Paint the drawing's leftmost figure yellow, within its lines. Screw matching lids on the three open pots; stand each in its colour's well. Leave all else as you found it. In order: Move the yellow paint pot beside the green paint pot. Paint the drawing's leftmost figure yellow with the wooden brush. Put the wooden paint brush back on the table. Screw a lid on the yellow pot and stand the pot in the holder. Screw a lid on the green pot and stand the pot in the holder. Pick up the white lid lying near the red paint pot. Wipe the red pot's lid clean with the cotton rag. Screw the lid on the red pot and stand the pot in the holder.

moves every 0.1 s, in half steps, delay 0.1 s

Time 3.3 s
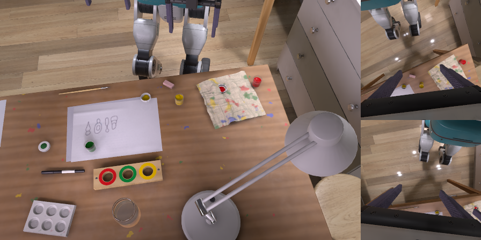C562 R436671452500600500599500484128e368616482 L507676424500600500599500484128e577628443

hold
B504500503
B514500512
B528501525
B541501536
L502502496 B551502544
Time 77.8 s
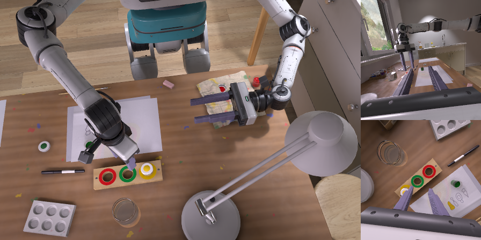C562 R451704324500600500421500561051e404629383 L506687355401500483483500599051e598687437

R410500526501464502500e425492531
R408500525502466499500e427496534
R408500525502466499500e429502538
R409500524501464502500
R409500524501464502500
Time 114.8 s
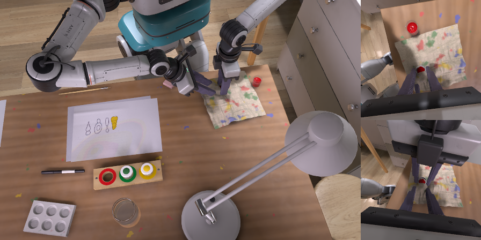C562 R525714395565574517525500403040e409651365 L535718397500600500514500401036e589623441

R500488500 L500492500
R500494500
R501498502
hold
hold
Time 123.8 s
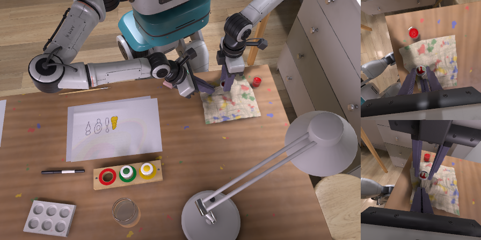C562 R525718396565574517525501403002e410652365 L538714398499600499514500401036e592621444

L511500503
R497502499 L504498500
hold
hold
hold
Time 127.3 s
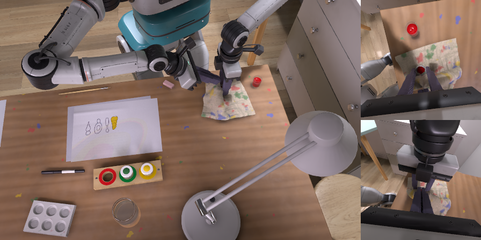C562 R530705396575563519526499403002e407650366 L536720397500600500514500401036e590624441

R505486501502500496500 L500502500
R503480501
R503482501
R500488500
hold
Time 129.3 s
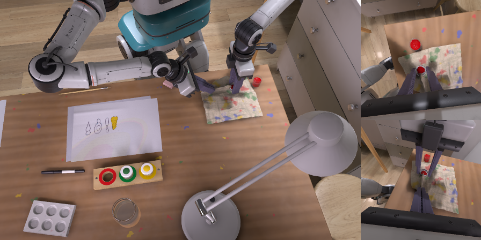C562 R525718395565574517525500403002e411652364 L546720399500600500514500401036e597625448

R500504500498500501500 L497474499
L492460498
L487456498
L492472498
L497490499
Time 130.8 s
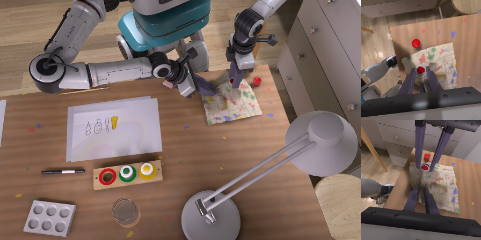C562 R526718395565574516525499403042e411652364 L545711399500600500514500401036e596620449

R497504502501500502500
hold
hold
hold
hold
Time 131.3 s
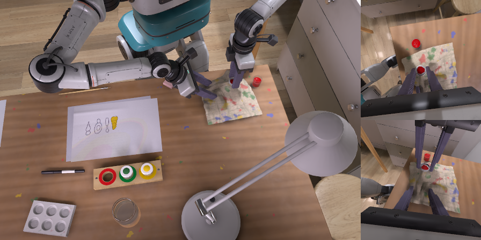C562 R525718395565574517525500403051e411652365 L545711399500600500514500401036e596620449

hold
R502472499 L499470498
R503444498502500499500 L496444498499500503500e498470515
R506444499511508496500 L496450498494496513500
R505464497524514493500 L499472498487492524500
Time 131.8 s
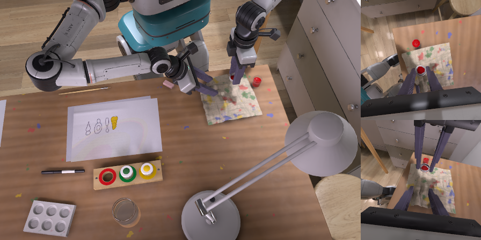C562 R526710395566573518523503403051e409649365 L544703398496600497515498401036e597617452

R507472496530516491500 L499484498482492529500
R507474496532516490500 L497484499483492531500
R505474497532516490500 L497484499486492532500
R505476497533516492500 L499484498486492532500
R507474496533514492500 L496484498486492532500
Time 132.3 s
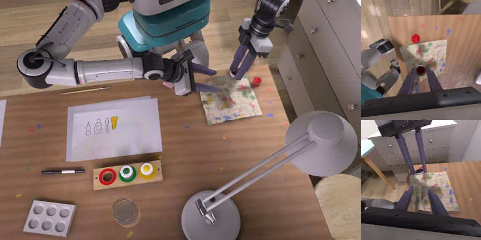C562 R528702394575561527509531405051e403651368 L544698398469593481525489404036e611624469

R506474494533512492500 L496484498486492532500
R507474496535512493500 L498482497486492532500
R507474496535512493500 L499482498486494532500
R505474497535510496500 L497484499486494532500
R505474497535508496500 L497484499487494533500
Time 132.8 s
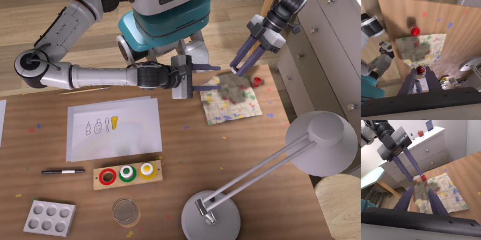C562 R529695393582546536502560420051e400655370 L543693398445576467536485408036e618635485

R507474496535508496500 L496484498489494532500
R507476496536508497500 L498484497489494532500
R505474497536506497500 L498484497487494533500
R506474499537506496500 L499484498488494535500
R505478497537504496500 L496484498490496534500
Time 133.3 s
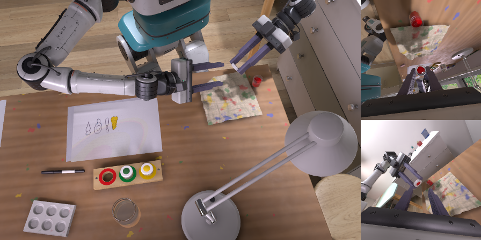C562 R531688392585529543499584445051e399659371 L542689397427552456545488412036e620647496

R505482497536504497500 L496484498489496532500
R503486498536502497500 L496484498489496532500
R503486498536502497500 L499484498490498534500
R503486498537500499500e509514499 L498484497490498534500
R503484498537498499500 L496484498488498535500
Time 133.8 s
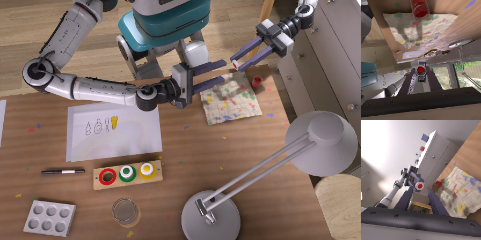C562 R532683391587512549500597477051e400665372 L542684396416522450550495414036e619659502

R504484500535498500500 L496484498488498535500
R503486498533498501500 L494484494491500531500
R502492499521498499500 L478486487495500519500
L465488481
R500500500500500500500 L473492486
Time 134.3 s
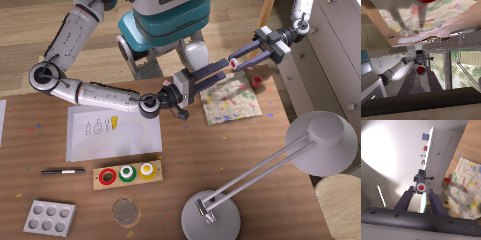C562 R533680391586500552500600500051e402668372 L537680394414500449551500414036e616669499

hold
hold
R500500500
hold
R509498507
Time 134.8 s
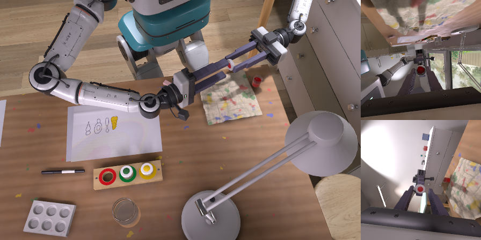C562 R533680391586500552500600500051e402668372 L536680393414500448552500414036e616669498

R516498511
R520498514
R520498514
L500500500498500501500
R502500503
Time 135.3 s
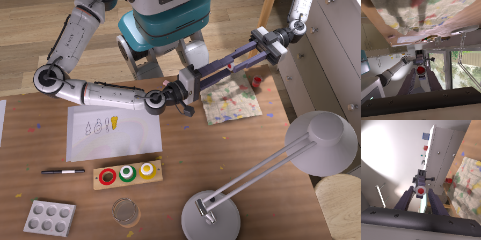C562 R537680394586500552500600500051e406669371 L536680393414500448552500414036e616669499

hold
R500500500
R500500500500500500474
hold
hold
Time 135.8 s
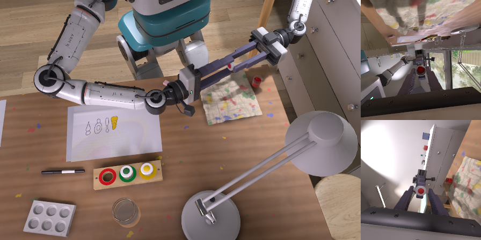C562 R537680394586500552500600500051e405669371 L536680393414500448552500414036e616669499

hold
hold
hold
hold
hold
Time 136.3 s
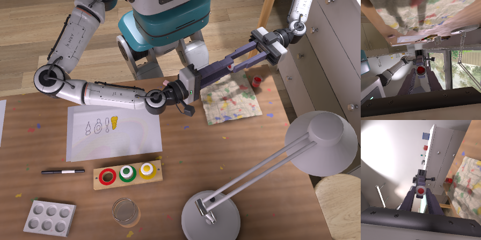C562 R537680394586500552500600500035e405669371 L536680393414499448552500414036e616669498

L500500500500500500516
hold
hold
hold
hold
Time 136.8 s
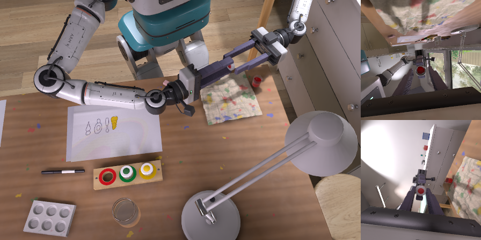C562 R537680394586500552500600500035e405669371 L536680393414499449551500414052e616669499

hold
hold
hold
R484506489 L523500514
R470512481498500501500 L546502531499500498500
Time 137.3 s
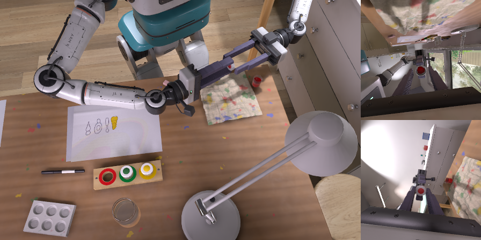C562 R536681393586500552500600500035e404669371 L538680394414499449551500414052e616669500

R484516489486500504500 L558506550488500491500
R508518502473500509500 L560508565475500485500
R520520509468500512500 L558512575469500483500
R520520509466500513500 L554514579469500483500
R519520508466500513500 L550514580470500481500
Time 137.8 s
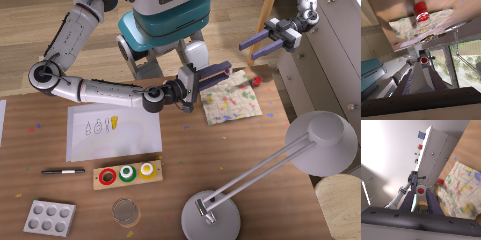C562 R536686393585519549492597477035e405663369 L554683412415500448551475417052e615662519

R519518508466498513500 L550514580470502481500
R520518509466496513500 L551516581469502483500
R520520509466496513500 L551514577469502483500
R520518509466494513500 L542512563470500481500
R520518509469492514500e550432482 L530508547464500479500e495482515
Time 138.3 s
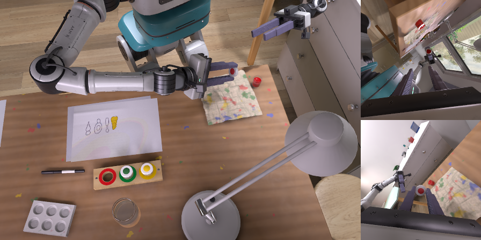C562 R542691395579544542483583447035e414649363 L567687433415500448543444429052e612651533

R521520508469492514500 L515506526443502467500e498490508
R520520507467492515500 L505502509420502452500
R519518508468490517500 L500500500410500447500
R520518509470490516500 L499502498409500445500
R520518509470488516500 L500500500408500443500
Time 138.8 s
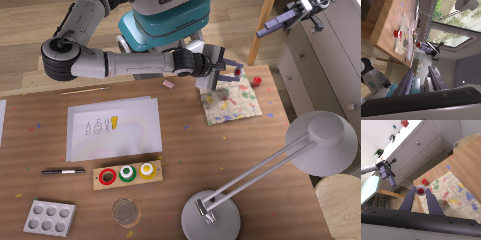C562 R547696398568566532478560423035e431630361 L569687436414500448508401487052e611650534

R520518509471488517500 L500500500406500444500
R521520508474486518500 L500500500406500444500
R521520508474486518500 L500500500407500446500
R518518510474484518500 L500500500409500445500
R517516509474484518500 L500500500406498444500
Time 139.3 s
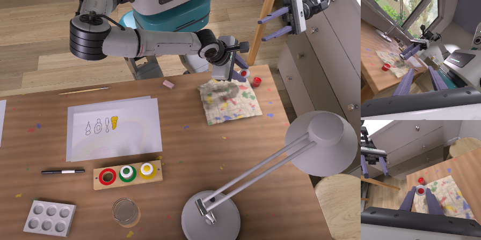C562 R553702400552583521482534408035e451618365 L569687436414500449461436566052e611650534

R516512507474484518500 L500500500406500444500
R513510506475484520500 L500500500414500449500
R510510506477482521500 L500500500447500469500
R512510504477482521500 L500500500481500488500
R512510504478482522500
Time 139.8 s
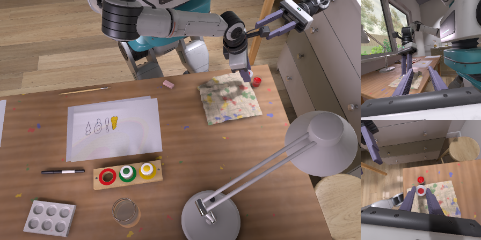C562 R556705402532594507494509401035e469612373 L569687436414500448448500586052e611650534

R510510506480482521500
R507506503488488512500
hold
R500500500
hold
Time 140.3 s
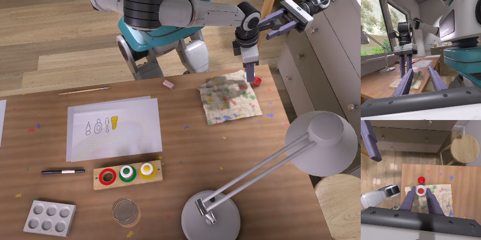C562 R558706403523597500502500400035e477612378 L569687436414500448448500586052e611650534

R505502501
R529510501
R551518504
R541520503
R517514501500500500500
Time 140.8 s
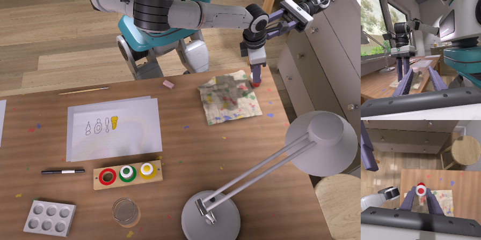C562 R566709403522598501502500400035e484617380 L569687436414500448448500586052e611650534

R506508499498500501500
R506504499499500505500
R504502500499500514500
R502502499500500523500
R500506500499500526500
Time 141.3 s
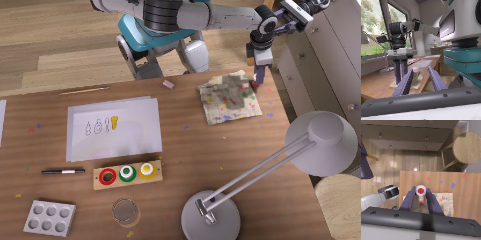C562 R567711403512599500502500400035e490620384 L569687436414500448448500586052e611650534

R500508500499500526500
R500506500
R500502500500500504500
hold
hold
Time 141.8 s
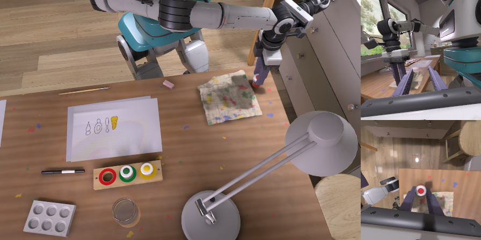C562 R567712403500600500502500400035e496624388 L569687436414500448448500586052e611650534

R500508500
R500514500500508500500
R500514500500542500500
R498514501498578501500
R498514501497594499500
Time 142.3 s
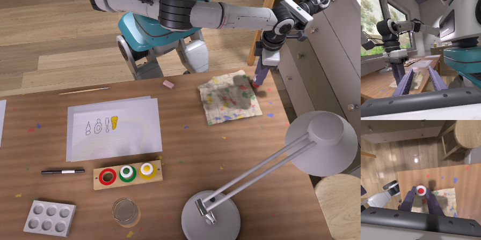C562 R567712403500600500472500404035e496623389 L569687436414500448448500586052e611650534

R497514499499598498500
R497514499500598500500e502498503
R497514499499598503500e502510499
R497514499498598501500e503510498
R497514499498598501500
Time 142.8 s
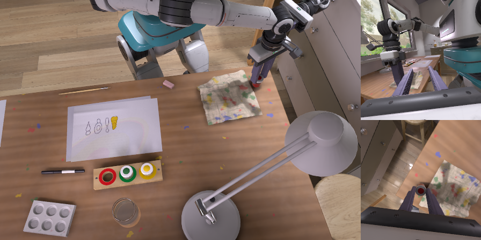C562 R567712403501600500407501464035e496622390 L569687436414500448448500586052e611650534

R497514499501598502500e504504502
R497514499499598503500e504506502
R497514499499598503500e503508501
R497514499499600503500e503506501
R496514500501600502500e505500504
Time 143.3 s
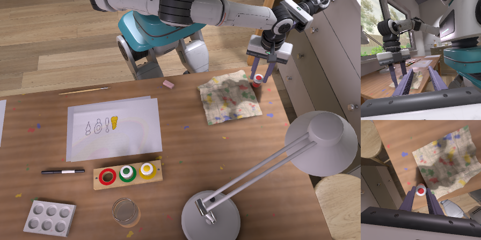C562 R567712403501600500415501552035e496621390 L569687436414500448448500586052e611650534

R496514500499592503500e504500507
R496514500499556503500e505504504
R496514500500520504500e505510501
hold
hold
